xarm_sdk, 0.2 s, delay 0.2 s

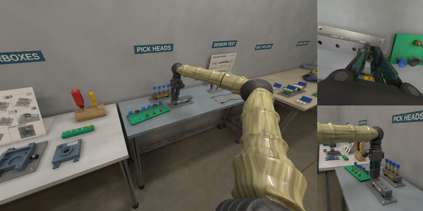R 806 -588 944, 1 0 -100, 19 98 0, 14. Camera 128 -45 1423, 72 -41 -55, -50 -87 0
arm.set_servo_cartesian([806.2, -588.5, 944.0, -180.0, 0.5, 169.0])
arm.set_gripper_position(107)

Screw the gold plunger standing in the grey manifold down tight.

arm.set_servo_cartesian([805.9, -588.3, 944.0, -180.7, 0.1, 121.2])
arm.set_gripper_position(2)
